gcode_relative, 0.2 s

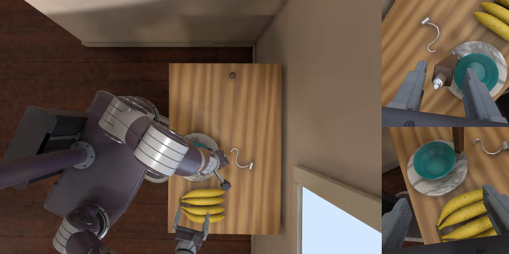R 365 -52 1033, -14 67 -73, 98 19 -1, 94. L 365 159 1082, 32 -3 -95, -59 -79 -18, 48. Base. Camera 246 255 2172, -2 -2 -100, 90 43 -3

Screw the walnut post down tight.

T1 G91 G1 X1.2 Y-0.3 Z-0.5
T2 G91 G1 X2.8 Y0.4 Z1.5 A1.1 B10.8 C0.0 S48.0
